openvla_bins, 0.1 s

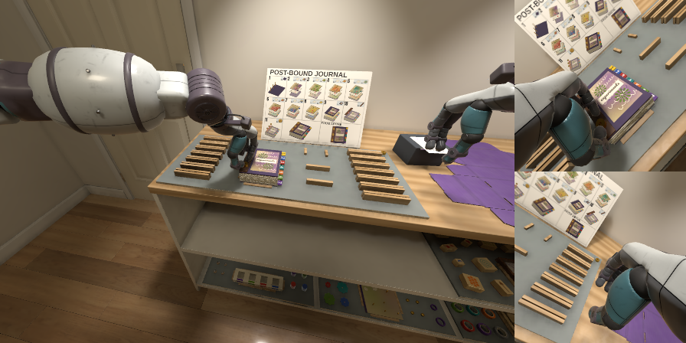R 449 -54 463, 0 79 61, 19 -60 78, 40, tips 22 28 153, 30 88 154, 6 88 154. L -41 -26 602, -2 82 57, -46 50 -73, 11, tips 24 -36 133, 26 -80 135, 9 -54 91. Base. Camera 412, 0 -79 -61

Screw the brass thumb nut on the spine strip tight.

128 128 128 128 128 128 86 128 128 128 128 128 128 128 128 128 127 128 128 129 100 107 23 128 128 128 128 128 128 128 128 128 128 128 128
